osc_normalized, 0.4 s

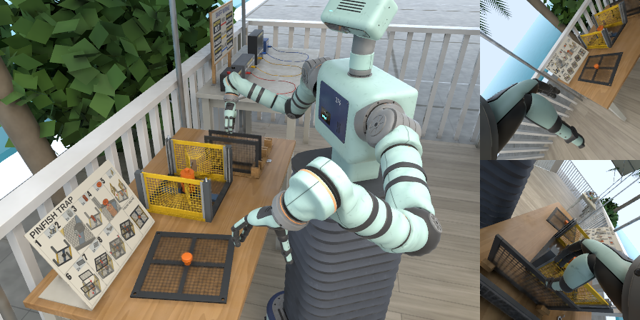R 282 -505 218, -1 0 -100, 49 87 0, 33, tips 13 16 105, 20 62 106, 5 62 105. L 433 481 469, 0 0 -100, -71 71 0, 81, tips 13 10 103, 18 -89 104, 3 -90 105. Base. Camera 590 981 972, -19 -83 -52, -97 24 -2

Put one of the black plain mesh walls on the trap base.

[-0.001, -0.002, -0.027, 0.000, 0.000, 0.000, 0.18, 0.000, 0.000, 0.000, 0.000, 0.000, 0.000, 0.000, 0.000, 0.000, 0.002, 0.001, -0.001, 0.000, 0.000, 0.000, -1.00, 0.000, 0.000, 0.000, 0.000, 0.000, 0.000, 0.000, 0.000, 0.000, 0.000, 0.000, 0.000]
